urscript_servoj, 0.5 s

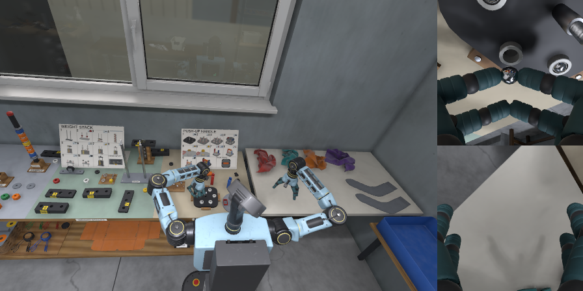R joints -21 99 43 113 -73 106 161, 378 -382 207, -1 0 -100, 65 76 -1, 112, tips 19 -66 131, 19 66 131, -19 66 131, -19 -66 131. L joints 97 31 -105 91 -81 92 -77, 462 152 39, -17 17 -97, -71 -70 0, 12, tips 19 13 109, 19 -15 109, -19 -7 108, -19 6 108. Torso joints 539. Base. Camera -457 186 1236, 76 -12 -64, -7 -99 10
servoj([-0.3739, 1.7311, 0.7493, 1.9728, -1.2799, 1.8507, 2.8023]) # right
rq_move(0) # right
set_thumb([0.019, -0.066, 0.131]) # right
set_index([0.019, 0.066, 0.131]) # right
set_middle([-0.019, 0.066, 0.131]) # right
set_ring([-0.019, -0.066, 0.131]) # right
servoj([1.6953, 0.5453, -1.8331, 1.5919, -1.4145, 1.6078, -1.3426]) # left
rq_move(228) # left
set_thumb([0.019, 0.013, 0.109]) # left
set_index([0.019, -0.015, 0.109]) # left
set_middle([-0.019, -0.007, 0.108]) # left
set_ring([-0.019, 0.006, 0.108]) # left
set_torso([0.539])
set_base([0.000, 0.000, 0.0000])

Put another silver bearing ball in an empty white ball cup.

servoj([1.6695, 0.5362, -1.8441, 1.5831, -1.4324, 1.5821, -1.3407]) # left
rq_move(255) # left
set_thumb([0.019, 0.011, 0.108]) # left
set_index([0.019, -0.011, 0.108]) # left
set_middle([-0.019, -0.005, 0.107]) # left
set_ring([-0.019, 0.005, 0.108]) # left
set_base([0.000, 0.000, 0.0002])
